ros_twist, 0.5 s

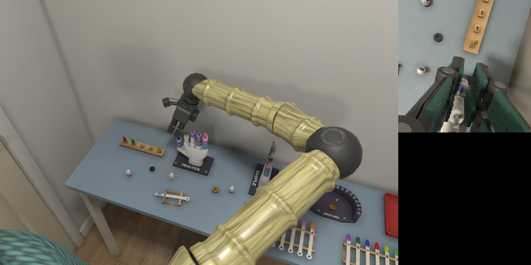R 755 -190 960, 3 35 -94, 97 -24 -6, 14. Base. Camera -42 -338 1824, 67 5 -74, 8 -100 0

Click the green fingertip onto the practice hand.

twist: {linear: {x: -0.119, y: -0.084, z: 0.090}, angular: {x: -0.15, y: 0.07, z: -1.08}}
gripper: {position: 0.032}
cmd_vel: {linear: {x: 0.000, y: 0.000}, angular: {z: 0.000}}
